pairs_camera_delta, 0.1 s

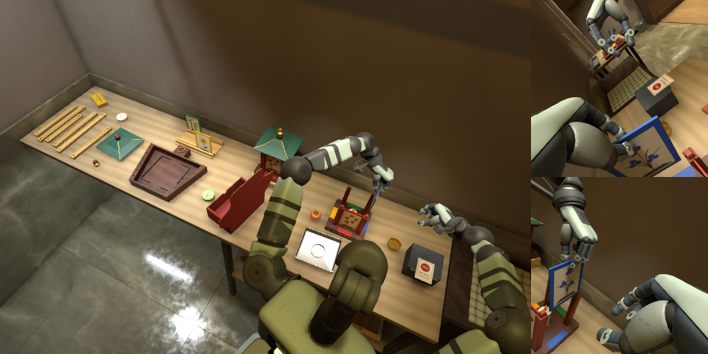R 512 133 1043, -43 30 85, 29 -85 45, 11, tips 13 23 104, 12 56 105, 5 37 62, -8 34 56. L 412 48 1151, -3 75 66, -94 -25 24, 0, tips 12 -33 104, 14 -46 105, 6 -36 59, -8 -34 53. Base. Camera 1204, 3 -61 -79

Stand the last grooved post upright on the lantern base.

R: position x=+0 y=+0 z=+1 grip=-1 thumb thumb_x=+0 thumb_y=+0 thumb_z=+0 index index_x=+0 index_y=+0 index_z=+0 middle middle_x=+0 middle_y=+0 middle_z=+0 ring ring_x=+0 ring_y=+0 ring_z=+0 | L: position x=+2 y=-1 z=+4 rotation rx=-1.2 ry=-0.4 rz=+0.3 thumb thumb_x=+1 thumb_y=-3 thumb_z=-1 index index_x=+0 index_y=+2 index_z=+0 middle middle_x=+0 middle_y=+0 middle_z=+0 ring ring_x=+0 ring_y=+0 ring_z=+1 | base forward=+0 left=+0 turn_left=+0.0
